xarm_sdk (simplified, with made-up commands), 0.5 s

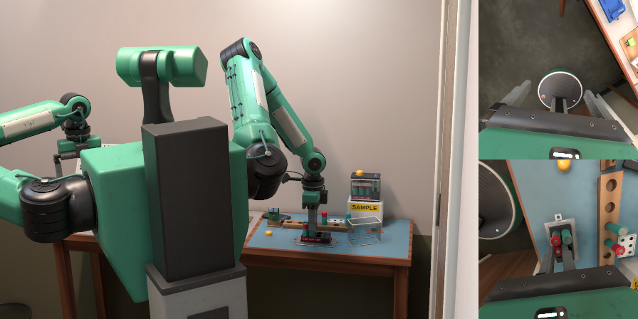R 331 -542 58, 0 1 -100, 77 -64 0, 16. L 463 108 280, 0 0 -100, 0 -100 0, 110. Camera -1248 378 806, 88 -38 -28, -41 -91 -5
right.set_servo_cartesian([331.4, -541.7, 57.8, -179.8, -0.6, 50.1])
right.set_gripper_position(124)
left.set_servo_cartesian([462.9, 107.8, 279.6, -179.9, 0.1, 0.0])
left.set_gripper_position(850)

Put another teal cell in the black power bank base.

right.set_servo_cartesian([331.3, -542.3, 59.3, -179.7, -0.6, 50.2])
right.set_gripper_position(240)
left.set_servo_cartesian([463.1, 107.6, 279.5, -179.9, 0.1, 0.1])
